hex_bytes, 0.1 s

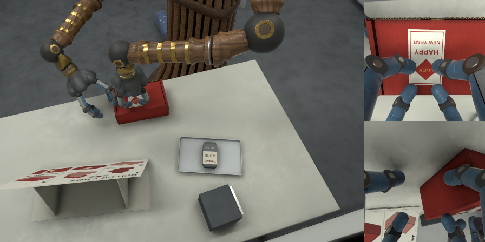R -317 936 596, 56 74 -37, 80 -60 2, 88, tips 0 -53 179, 52 0 179, -1 55 179, -52 0 179. L -188 885 606, -2 99 11, 53 -8 84, 40, tips 0 30 179, 30 0 179, 0 -30 179, -30 0 179. Base. Camera 992, 0 87 49, 100 0 0

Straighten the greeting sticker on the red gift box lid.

8057F98028008008009F280080080080080080080C7F37F78008008008008008007FF8107FFCB7800800800800800800800800800800800800800800800
